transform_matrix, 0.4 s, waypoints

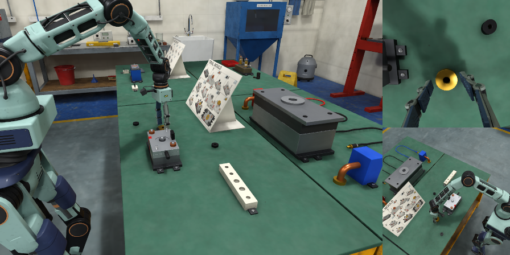R 515 287 36, 0 0 -100, -29 96 0, 68. Base. Camera 361 -832 552, 23 87 -43, 97 -25 0
matrix: -0.957 -0.289 -0.002 0.515 -0.289 0.957 -0.004 0.287 0.003 -0.003 -1.000 0.036; gripper: 0.068
base: 0.000 0.000 0.000

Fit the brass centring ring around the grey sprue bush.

matrix: -0.957 -0.289 0.001 0.515 -0.289 0.957 -0.003 0.287 0.000 -0.003 -1.000 0.027
